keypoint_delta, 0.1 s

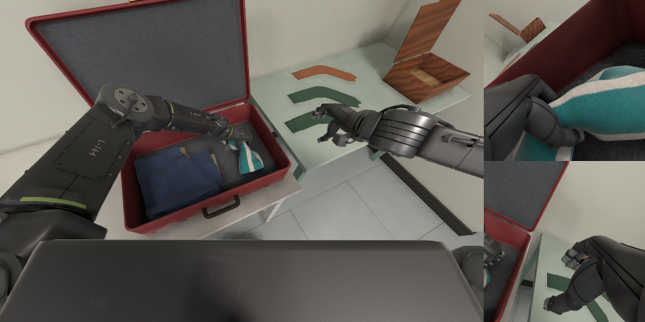R 214 366 319, -19 95 25, -8 -27 96, 58, tips 12 4 105, 17 74 105, 3 74 105, -10 74 102, -23 74 92. L 20 620 421, 13 99 -7, -91 9 -40, 15, tips 15 -11 104, 18 -39 104, 4 -37 105, -10 -39 102, -23 -69 92. Base. Head 0 60. Camera 1415, 0 87 50, 100 0 0

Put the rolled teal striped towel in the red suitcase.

R500500500500501496500499505t500500500i500501500r500500500l499502499 L497500499510498505489501495t498490500i500499500m500496501r499495502l500498500 B500500500 E500500
